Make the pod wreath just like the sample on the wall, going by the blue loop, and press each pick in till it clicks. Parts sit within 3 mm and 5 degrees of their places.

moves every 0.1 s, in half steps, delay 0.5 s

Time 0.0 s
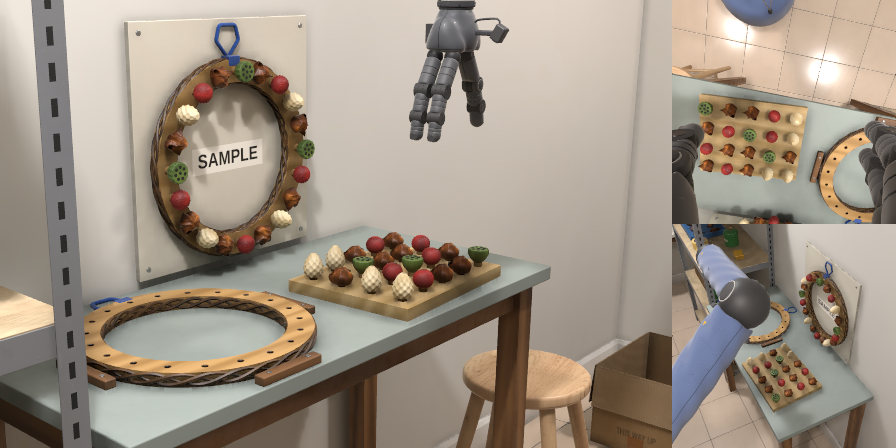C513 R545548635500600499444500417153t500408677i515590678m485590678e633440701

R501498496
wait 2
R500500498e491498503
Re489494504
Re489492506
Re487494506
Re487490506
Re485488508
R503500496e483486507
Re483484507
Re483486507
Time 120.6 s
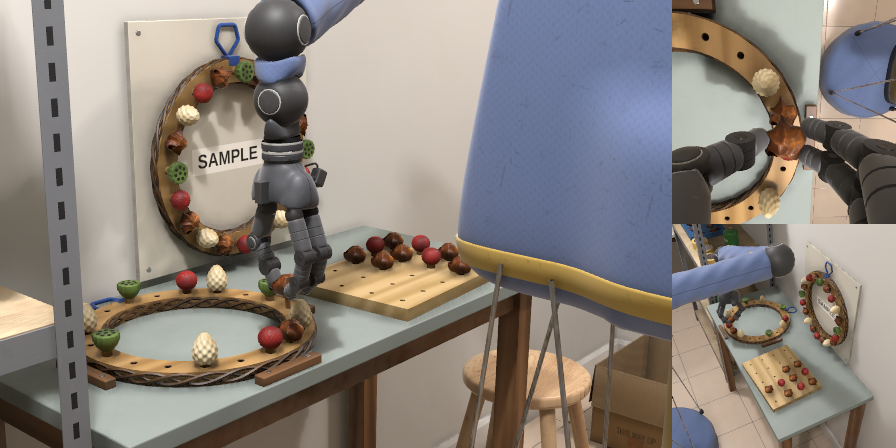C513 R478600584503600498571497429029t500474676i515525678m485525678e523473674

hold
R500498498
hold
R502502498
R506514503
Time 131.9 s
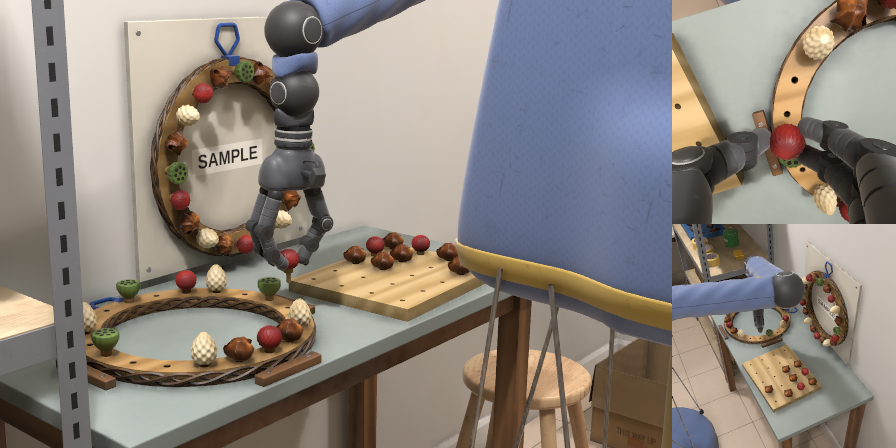C513 R479603627497600499413497450025t500477676i515523678m485524678e557480696

R503534492
R501528496
R500522498
R500516498
hold
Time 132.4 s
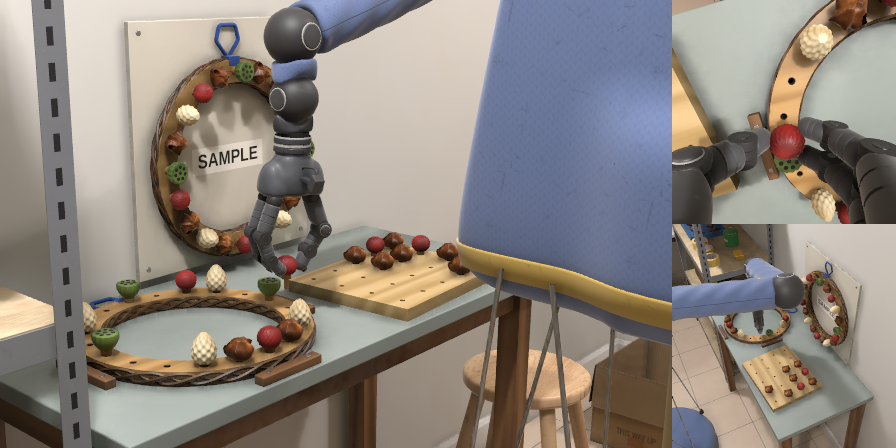C513 R479605627496600499413496450025t500477676i515523678m485524678e557481696

hold
hold
R500508498t500507498i500494498m500494498
R500516498t500500499i500499500m500499500
R500514498t500499500i500502500m500502500
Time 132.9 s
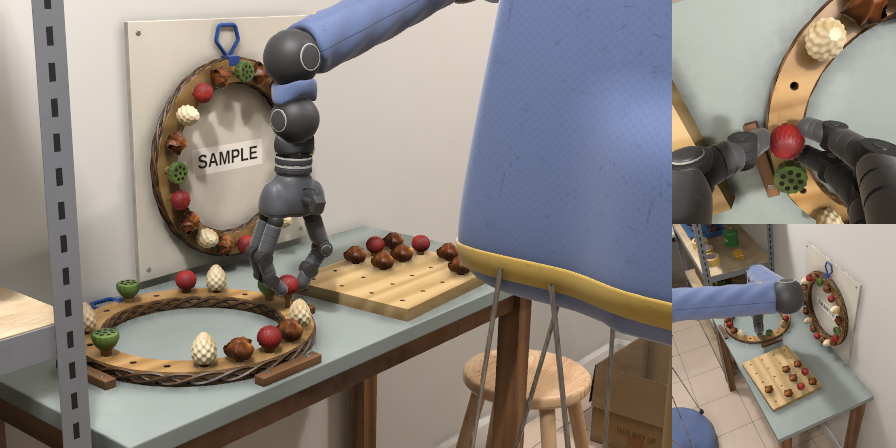C513 R480612626496600499413496450025t500477676i515523678m485524678e556487696

Rt500498500i500503500m500503500
R501500496t500498500i500503500m500503500
R501498496t500498500m500502500
R501496496t500498500i500502500m500501500
R500490498t500498500
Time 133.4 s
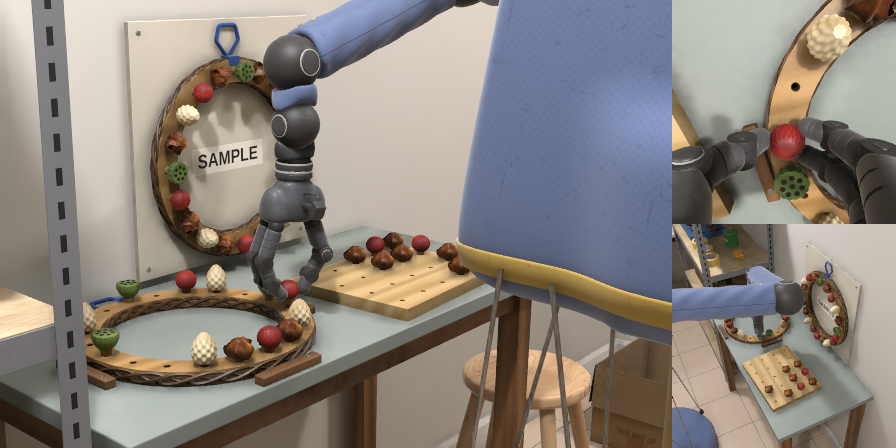C513 R480615626496600499413496450026t500475676i515523678m485524678e556489696

R502476498e504482501
R506462501
R517462507
R528474515
R524488512
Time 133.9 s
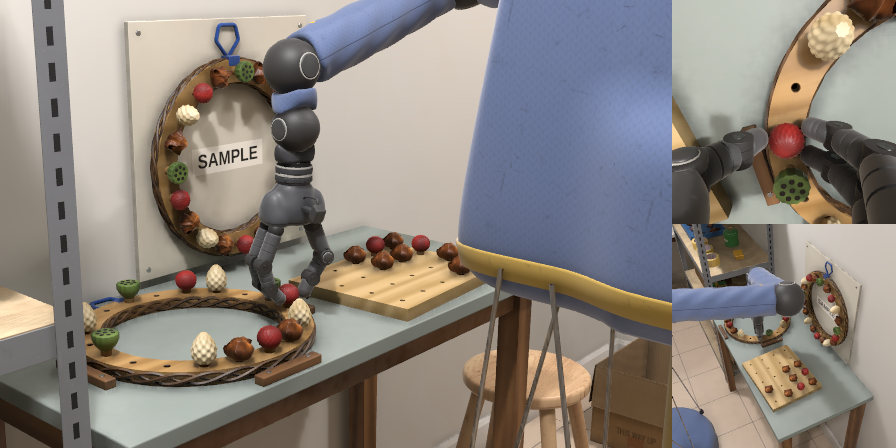C513 R480615626496600499413496450033t500472676i515527678m485528678e556489696

R515498508
R506512501
R500518498
R501512496
R502510498i500502501
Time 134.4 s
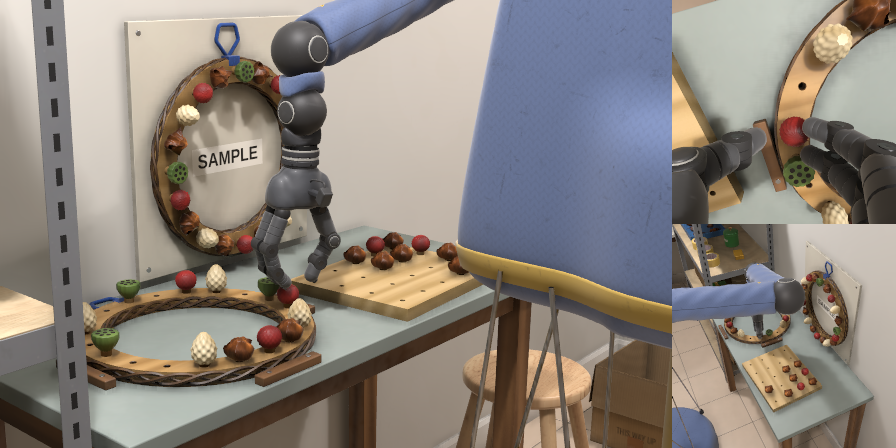C513 R483609628496600499413496450035t500471676i515528678m485528678e560484698

hold
Ri500503501m500502501
R502504498t500499500i500504502m500503502
R505482505
R511458518502502498500e519468505
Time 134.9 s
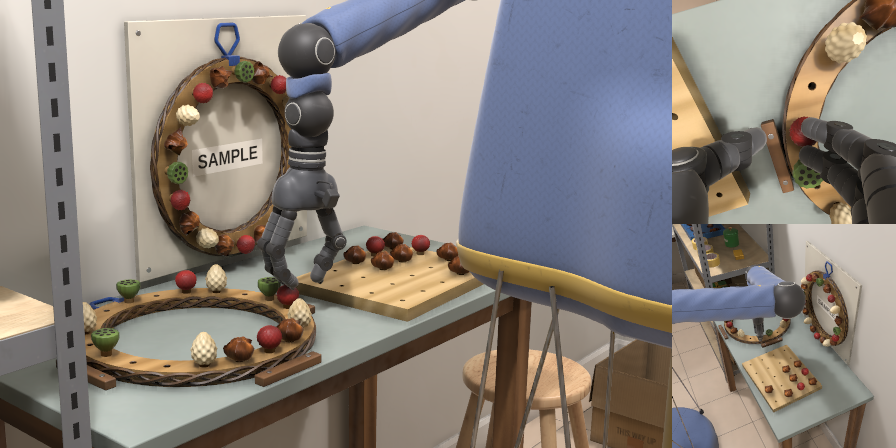C513 R485610629495600498413495450033t500471676i515526677m485527677e562485699

R523452544502510498500i500501500e552464518
R535466570500518498500i500499499m500499499e577476526
R546486594500526498500e598494532
R551494609500532500500e611500530
R555498614500538500500e613506526
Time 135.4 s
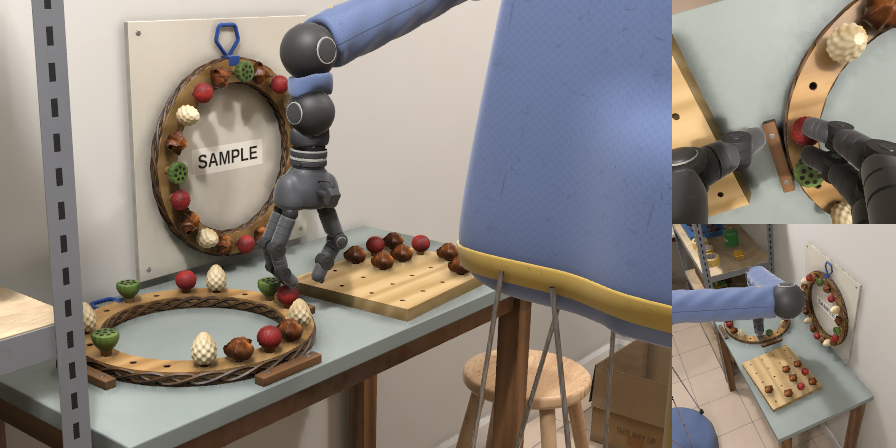C513 R485609630495600498413495450037t500470676i515529678m485529678e563485699

R552496616500540498500e608504521
R553496614500540498500e597504514
R555498614500540498500e597506512
R552496616502538498500e592506509
R553498610502536498500e579506502
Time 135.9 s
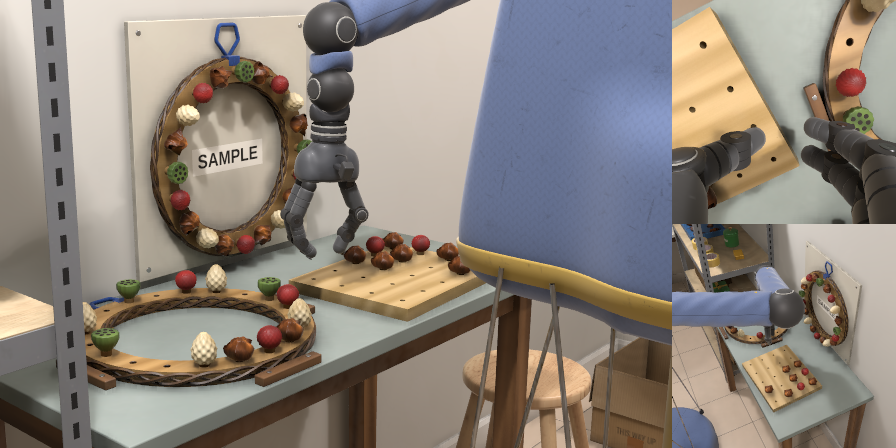C513 R495602650496600499406496467037t500470676i515529678m485529678e584480705

R547500597500530498500e565508500
R537498583500522500500e555508501
R528504563502514500500e536506500
R522512542502508500500
R511508520
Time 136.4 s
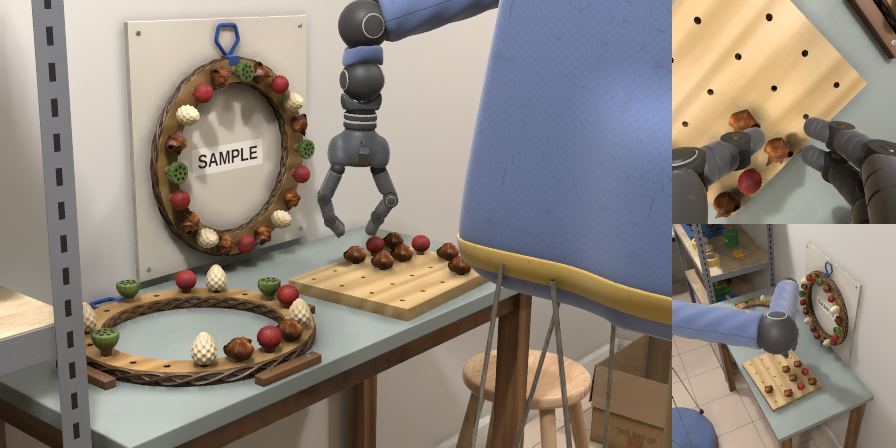C513 R509602681496600500400496502037t500470676i515529678m485529678e610480709

hold
hold
hold
hold
R499514496
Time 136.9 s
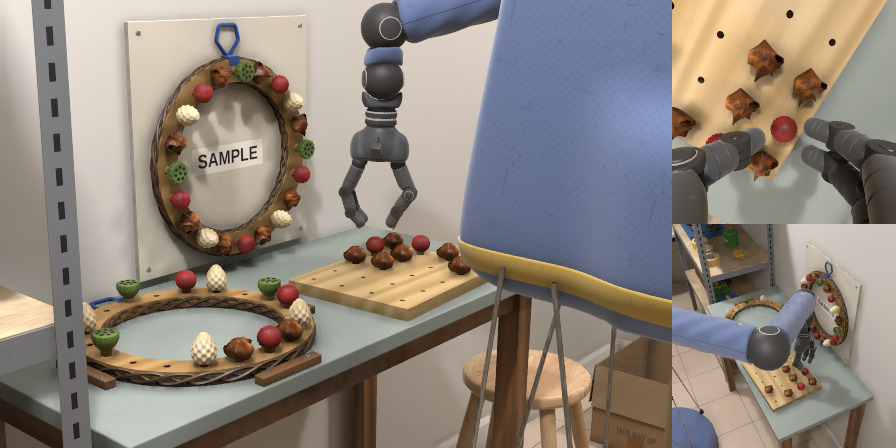C513 R519604702497600500402497521037t500470676i515529678m485529678e623482708

R499532496
R499544496
R499546496
R499534496
R501522496
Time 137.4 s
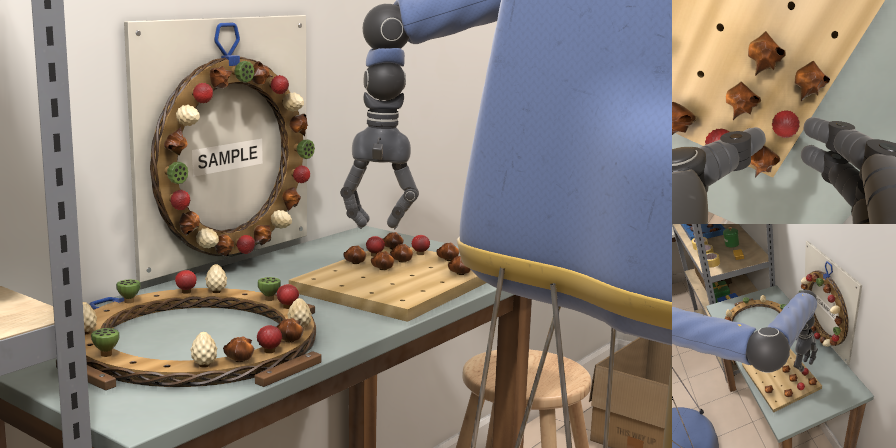C513 R519604703497600500402497521037t500470676i515529678m485529678e624482708

hold
R501500496
hold
hold
Rt500504500i500496500m500496500
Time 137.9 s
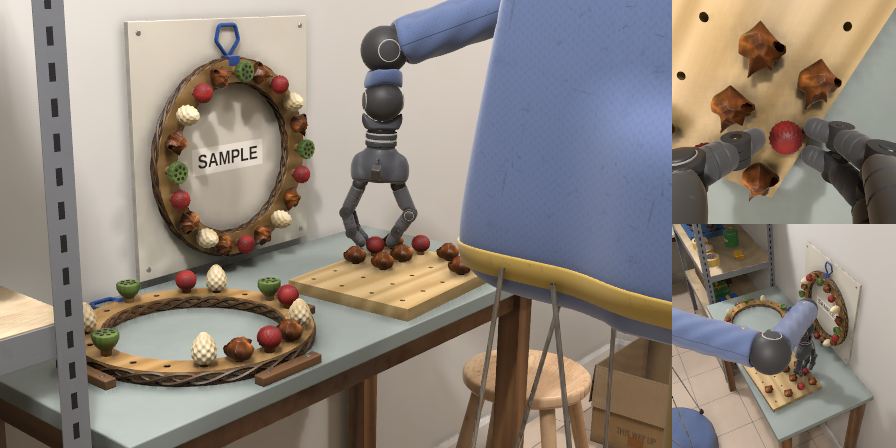C513 R519615702497600500402497521037t500470676i515529678m485529678e621487709

Rt500505500i500495500
Ri500495500m500496500
Rt500505500i500495500m500495500
Rt500499500i500495500m500501500
Rt500501500i500499500m500499500
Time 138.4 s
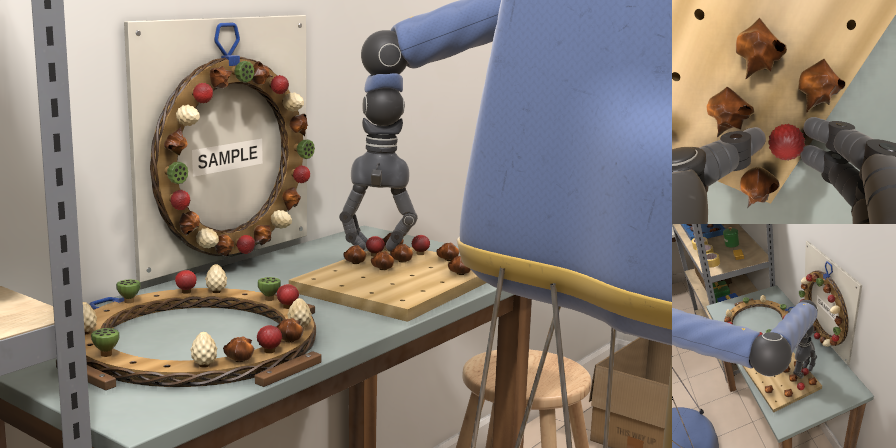C513 R519616702497600500402497521036t500470676i515529678m485529678e621488709

Rt500504499i500498499m500497499
Rt500507498i500497499m500495499
Rm500496499
Rt500506498i500496499m500495499
hold
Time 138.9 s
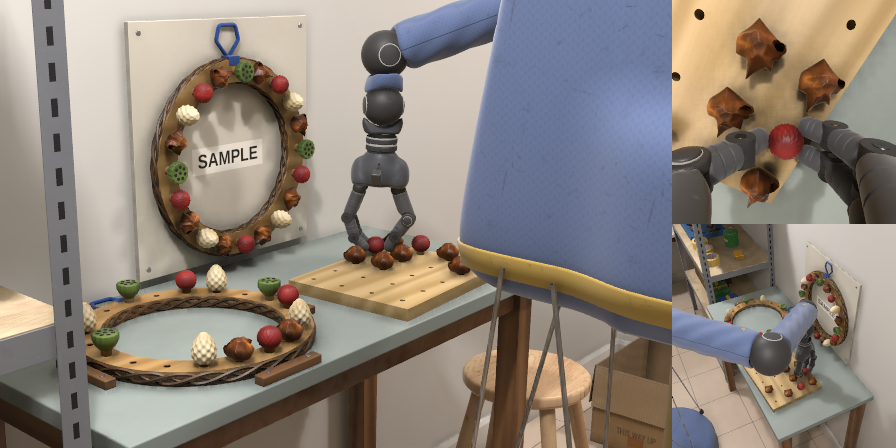C513 R519616702497600500402497521028t500474677i515523678m485525678e621488709

hold
R500488498t500509497i500493498m500493498e498492500
R500480498t500512496i500491497m500491497
R500474498t500512496i500490497m500490497
R501472496t500512496
R500466498
R499462496
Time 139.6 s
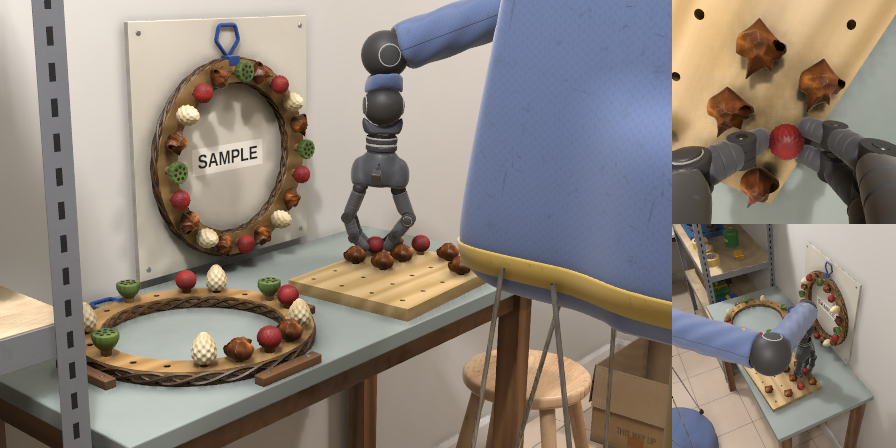C513 R519616702497600500402497521026t500475676i515523678m485525678e621488709

R493452491
R480442483
R457450465e458476499
R432466443e423482498
R410482427e399492496
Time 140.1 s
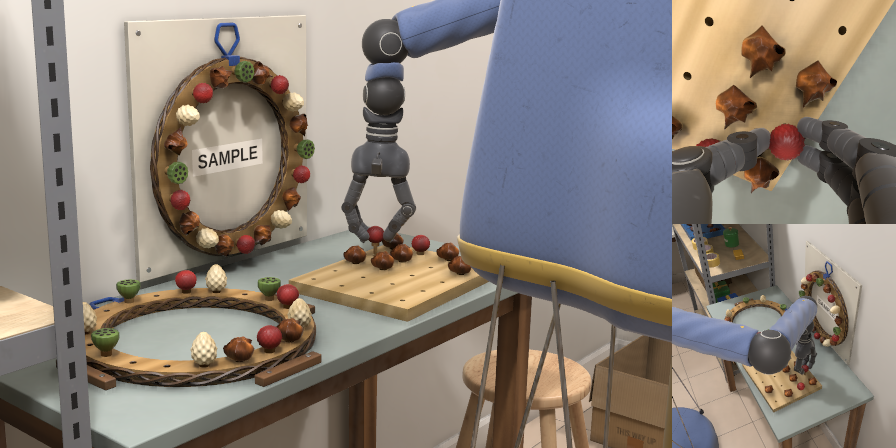C513 R519610702497600500402497521025t500476676i515522678m485524678e622485709

R402492417e386492492
R400498415e375470484
R400498415e374476478
R400496417e382492475
R400496417t500513495i500489496m500489496
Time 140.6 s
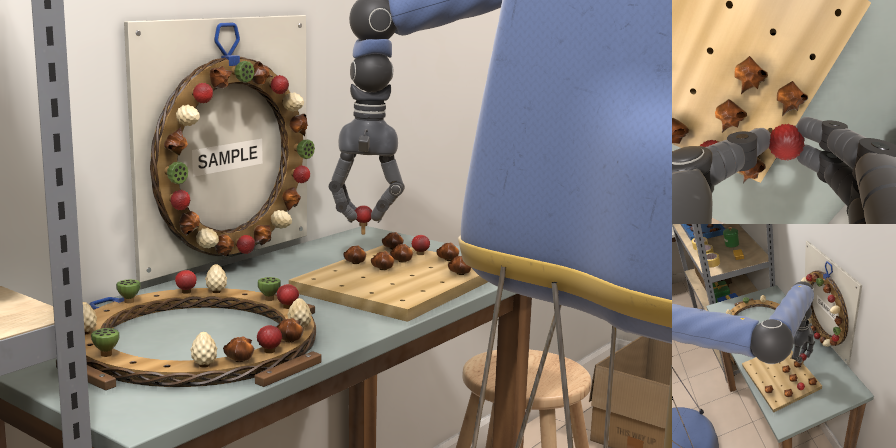C513 R510599696497600501402497521025t500476676i515522678m485524678e614479709

R400496415
R400498415502500500500m500489497e387508462
R400498415e386508455
R398496417e392510452
R398498417500500502500e395512447
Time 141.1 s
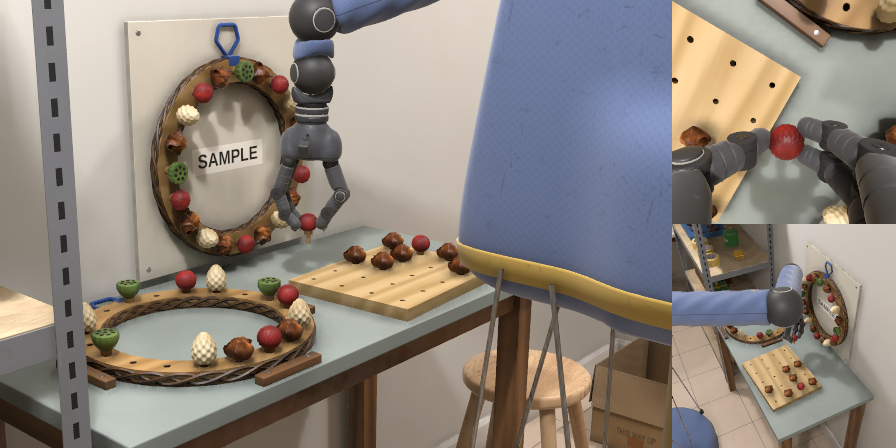C513 R484599675498600501402497521025t500476676i515522678m485524678e583474704

R400498417e396512441
R402498415e401512438
R400496415e402512432
R400498415e401514423
R398496415t500515495i500488496m500488496e404508418
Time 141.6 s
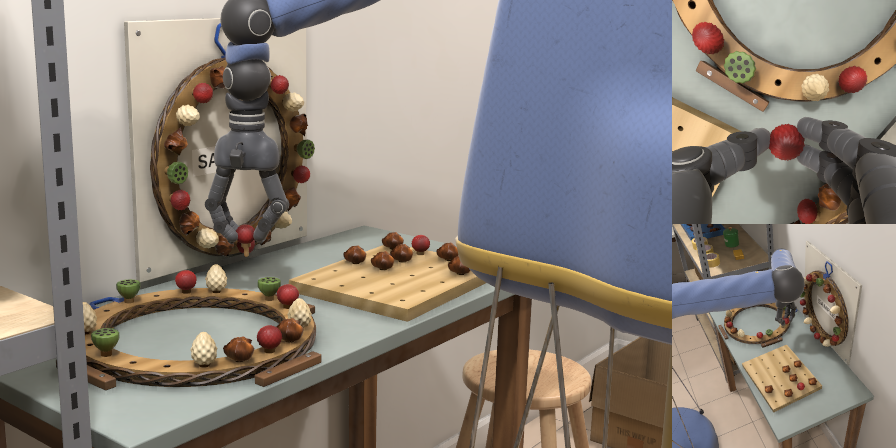C513 R457599653498600501402498521025t500476676i515522678m485524678e552476693

R400496417e404486406
R405496422e412486405
R418500430e425500413
R431508440
R454520460
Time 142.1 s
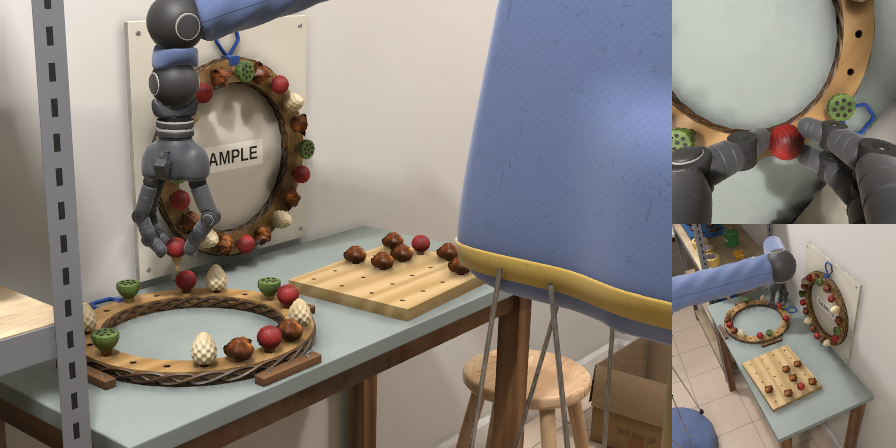C513 R430599632498600501402498521025t500476676i515522678m485524678e525477675

R475532478
R491524492
hold
hold
hold
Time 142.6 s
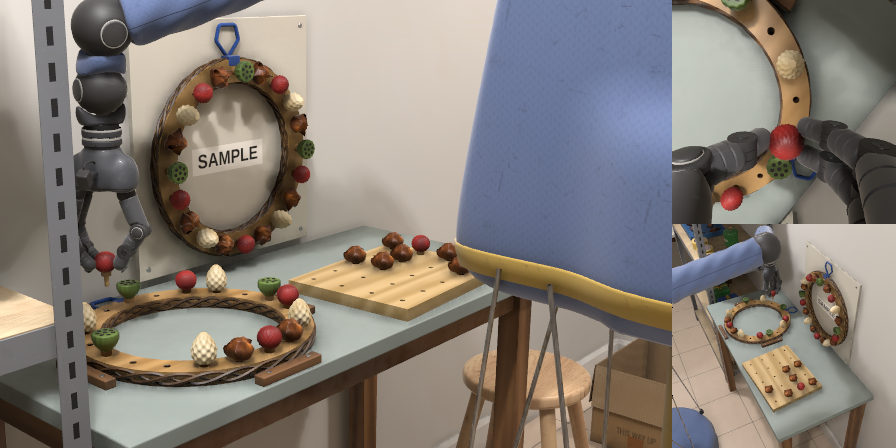C513 R407599612498600501402498521024t500476676i515522678m485524678e503476652

R500512490
R501526484
R500532486
R499528496
R500522498
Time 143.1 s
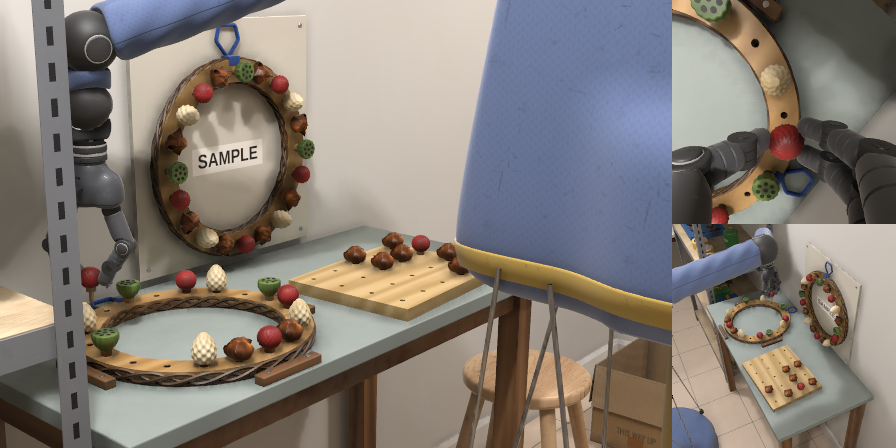C513 R403604610497600501402497521024t500476676i515522678m485524678e500480649

R502516498
hold
hold
R500498498
hold
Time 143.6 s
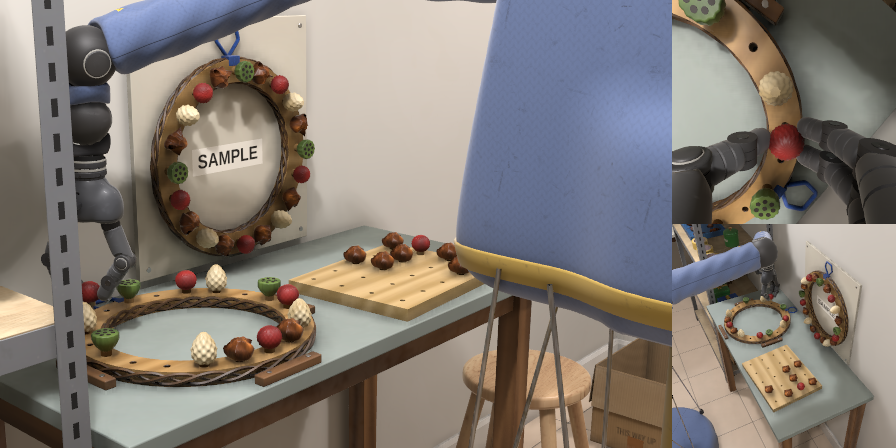C513 R403610608497600501402497521024t500476676i515522678m485524678e499485648

R501500496t500511496i500491497m500491497
R501508496t500504499i500497499m500497499
R500514498t500499500i500501500m500501500e493510491
R500512498t500498500i500502500m500502500
R498504498t500497500i500503500m500503500
Ri500503500m500503500
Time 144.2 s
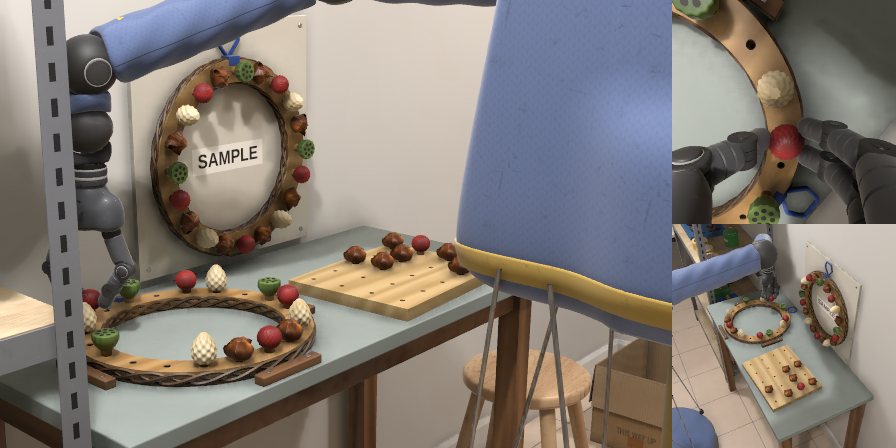C513 R403613608497600501402497521024t500476676i515522678m485524678e499486648

Rt500498500
R502494498i500502500m500501500
R502490498t500499500
R502476498t500499500
R507462497i500501500
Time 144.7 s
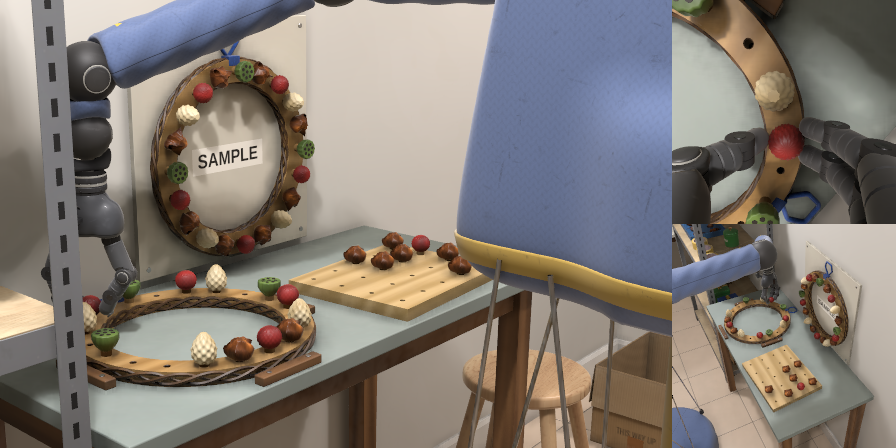C513 R403616608497600501402497521030t500473677i515525678m485526678e498487647

R521462495
R534472491
R532488493
R519500495
R507512495
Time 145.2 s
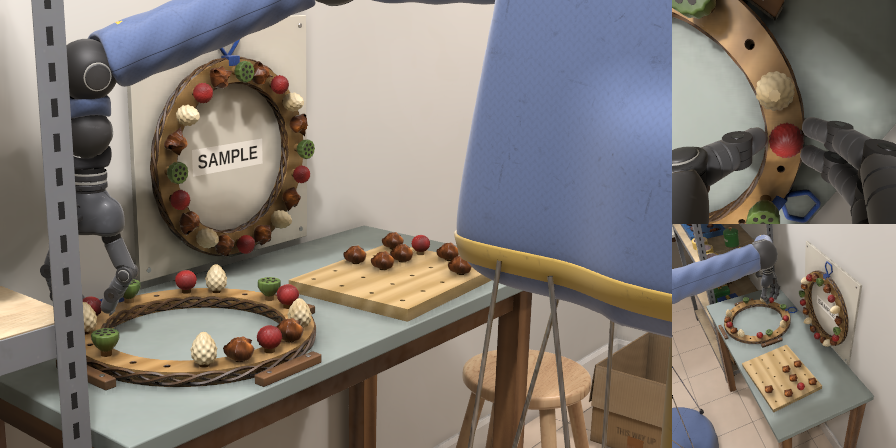C513 R403614608497600501402497521034t500471677i515527678m485528678e499486647

R503518494e494510489
R501512496e495508493
hold
hold
Rm500501502
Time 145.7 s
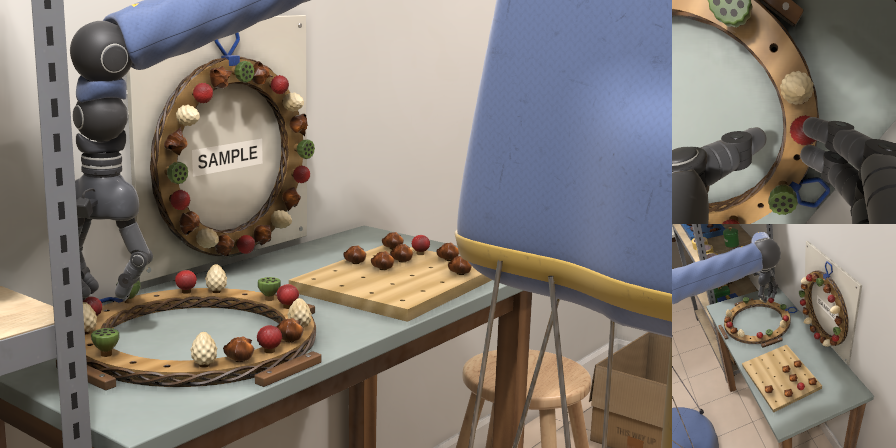C513 R409608607497600501402496521035t500471677i515528678m485528678e502483652

R505504497t500495500i500506501m500506502
R510480502500498498500i500507501m500507502
R521456509500494498500i500507501m500508502
R546452530500482498500i500502500m500503500e536460540
R573468550500468498500m500500499e557458562
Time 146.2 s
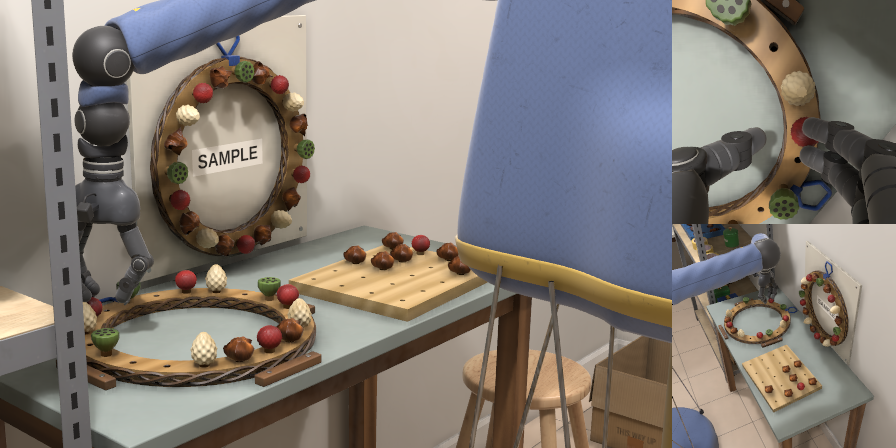C513 R409610607496600501402496521034t500471677i515527677m485527677e502483652

R595486566498456498500i500499500m500498499e571466574
R606492574498446498500i500499500e582470580
R611498577498438498500e591468579
R610498574500434498500e590468571
R606498574500432498500e591468565
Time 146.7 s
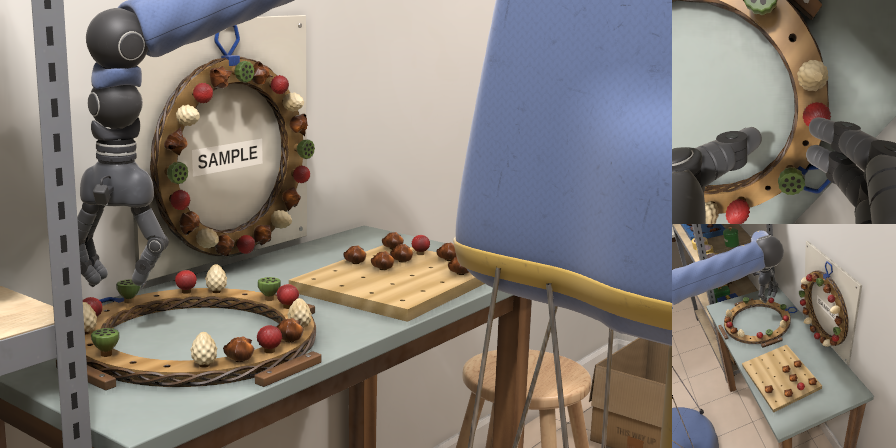C513 R416603611496600502401496512046t500466677i515534678m485534679e507478657

R602498569500432498500e588470557
R600498569500430498500e587470550
R599498566500430498500e584470544
R595496566500432498500e585470540
R595498566501432496500e581474535
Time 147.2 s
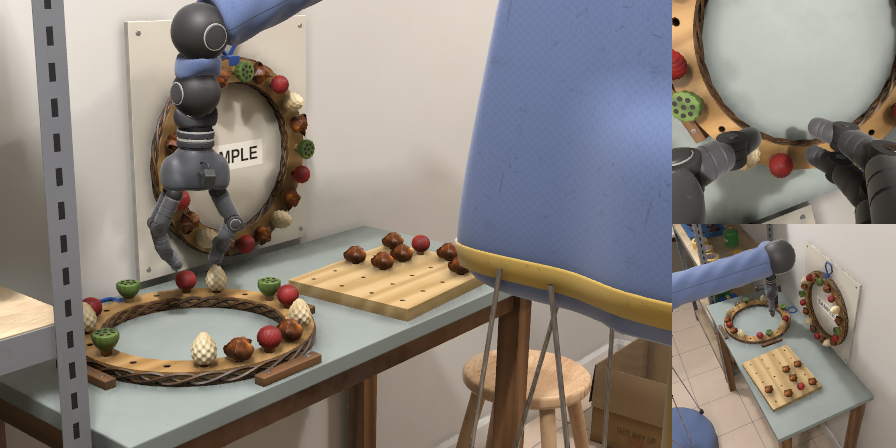C513 R443602631496600499409496460045t500466677i515533678m485533678e529467677

R595498566501430496500e582476531
R597496566500430498500e585474528
R599498566500432498500e589476526
R600496569500432498500e588474522
R602498571500432498500e592478521
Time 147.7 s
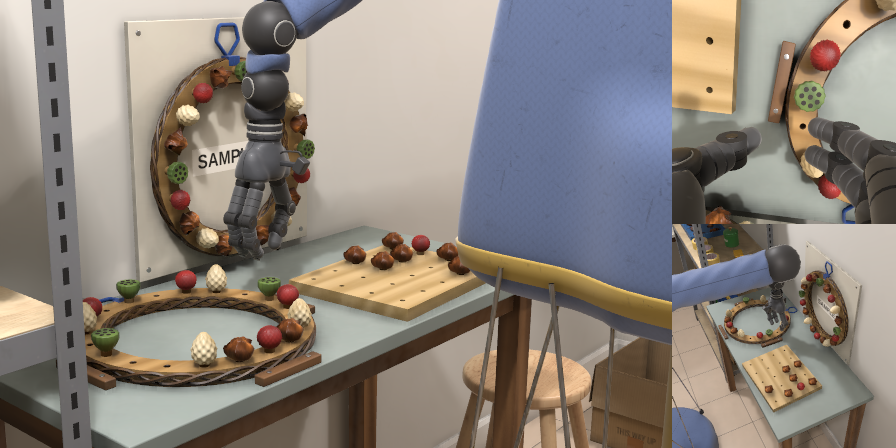C513 R470602649497600498450497414045t500466677i515533678m485533678e553458690

R606496574500432498500e596482519
R608498572500436498500e599486516
R604498571500440498500e599492514
R593498564500450498500e608526521
R581498553502462498500e615558527
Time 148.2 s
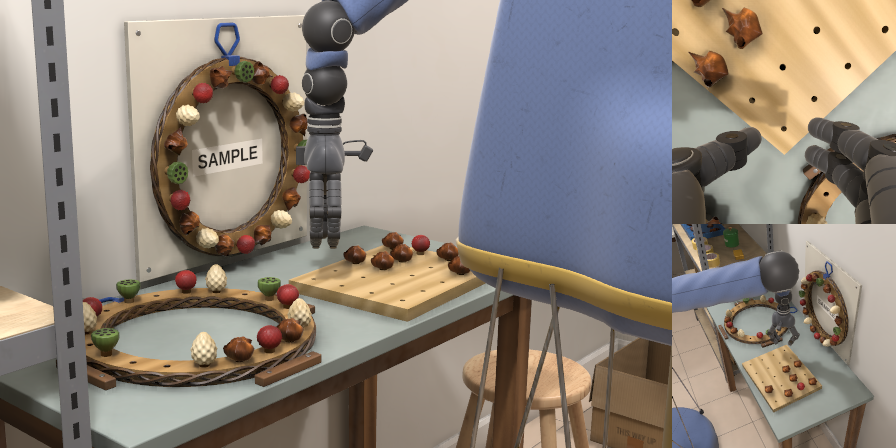C513 R496602668500600497511497401045t500466677i515533678m485533678e577451698

R564506541502476498500e596570523
R544512529502486498500e567556515
R520508513500492498500e531532507
hold
R498496498
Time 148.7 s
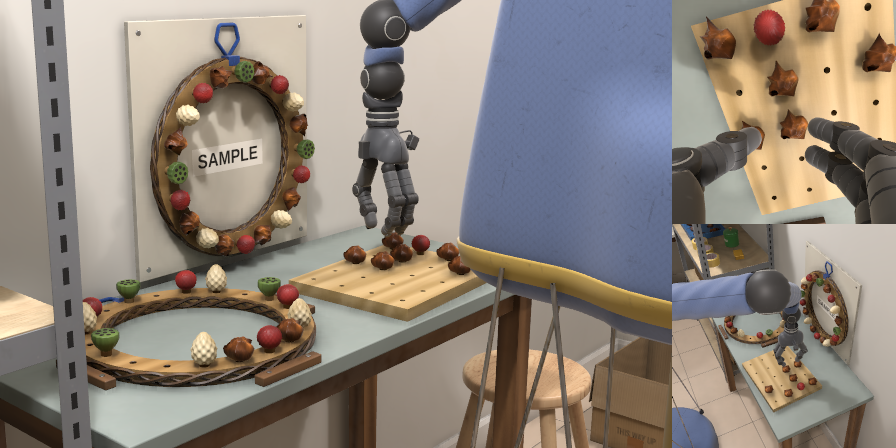C513 R523602687502600497559497420045t500466677i515533678m485533678e605449702

hold
R500500498
R500514502e507530507
R499532506e510556512
R501550506e512578514
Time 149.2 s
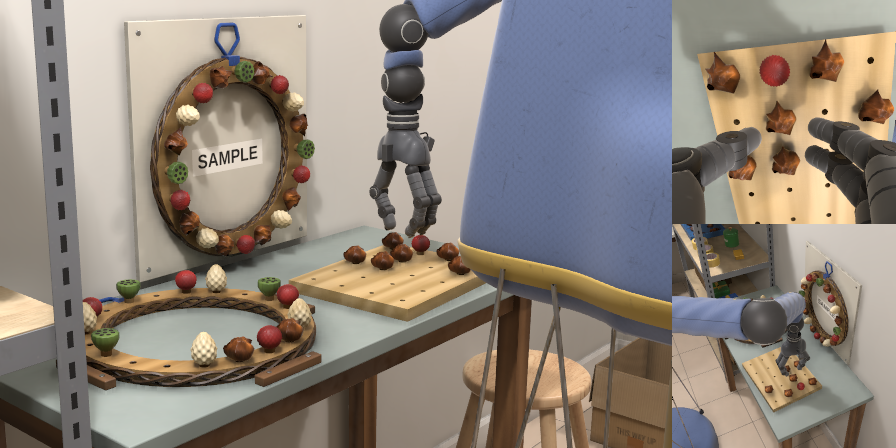C513 R530604692502600497567496426045t500466677i515533678m485533678e620460705

R500554500e512584512
R500542498e513568508
R501524496502500502500e510544504
R499506496e508518501
R499500496e502510500
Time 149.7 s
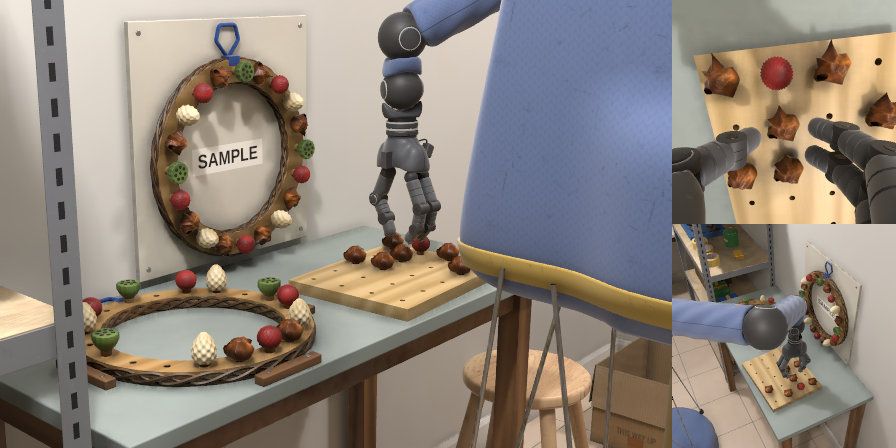C513 R530609693503600497567496426045t500466677i515533678m485533678e621465706

hold
hold
Rt500504500i500495500m500496500
Rt500505500m500495500
Rt500505500i500494500m500495500
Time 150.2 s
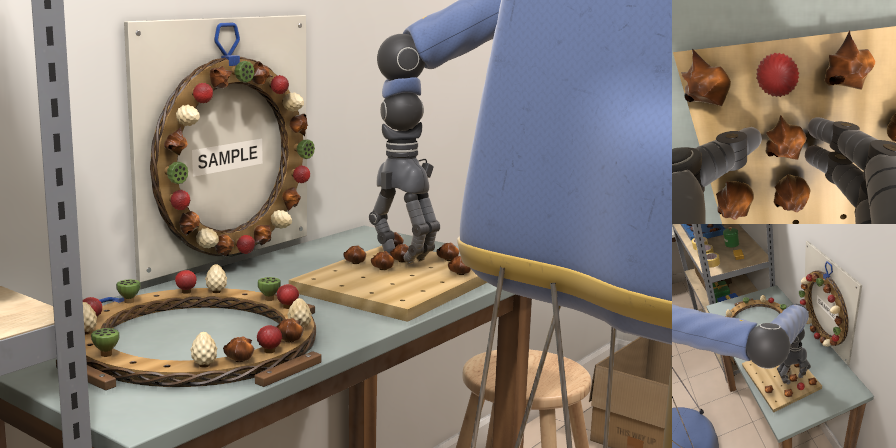C513 R530617694502600498567497426045t500466677i515533678m485533678e623478708

Rt500505500i500494500m500495500
Rt500505500i500494500m500495500
Rt500501500i500494500m500495500
Rt500502499i500498499m500499499
R500498498t500505498i500497498m500497499
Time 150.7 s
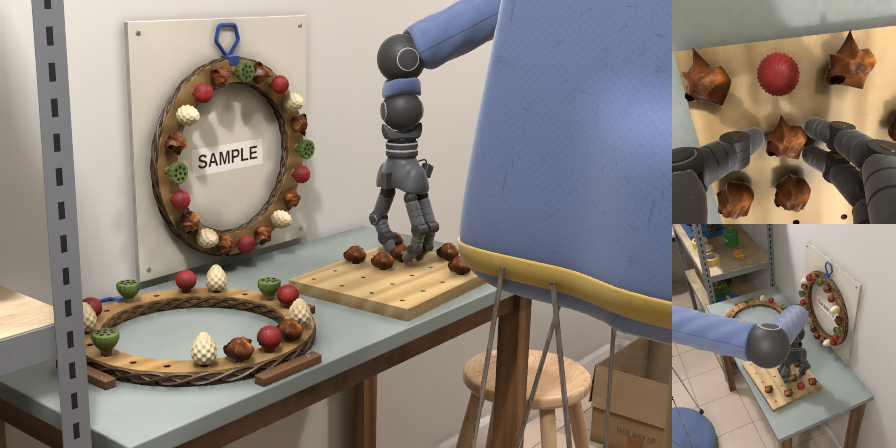C513 R530617694502600498567497426037t500470677i515529678m485529678e623479708

Rt500509497i500495498m500495498
Ri500494498
hold
hold
R500488498t500512496i500491497m500491497
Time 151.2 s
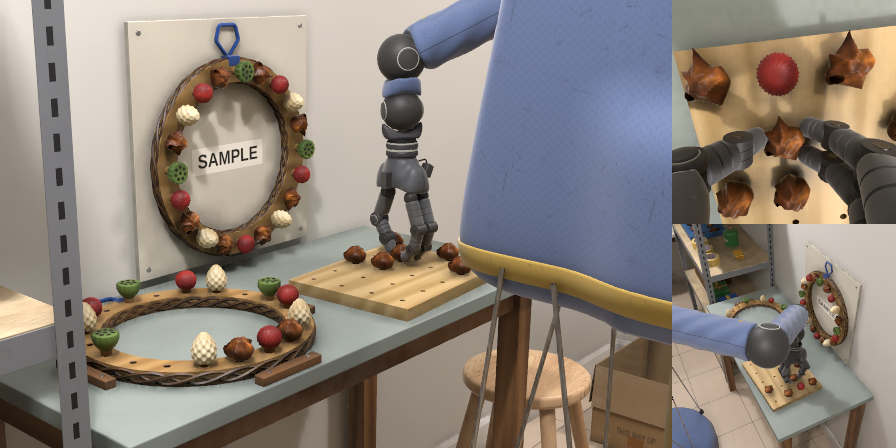C513 R530617694502600498567497426031t500472677i515525678m485526678e623479708

R500480498t500515495i500489497m500489497
R501474496t500515495i500488497
R501472496m500489497
R500468498
R498462498
R491450492
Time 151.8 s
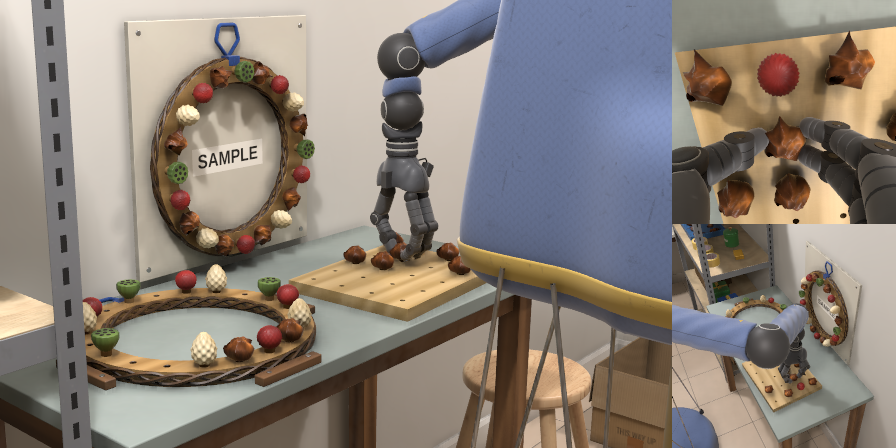C513 R530616694502600498567497426029t500474676i515524678m485525677e623479708

R479442482500502500500
R451452464500504500500e454474499
R423470447500504500500
R401484434502506500500
R392494428502506500500e383502495
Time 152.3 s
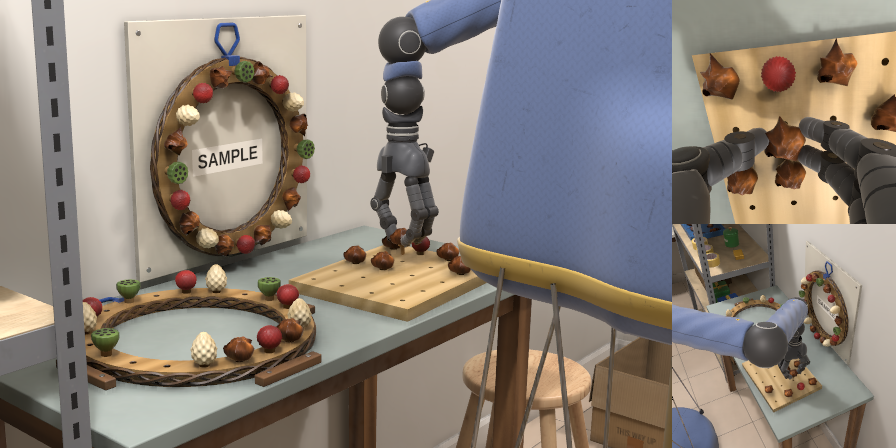C513 R530609693502600498567497426028t500474676i515524678m485525678e625476708

R389496423500508502500e378502489
R389496423500508502500e379502483
R391496424502510502500e384508479
R389496423502510502500e386510476
R389498423499508504500e386508468
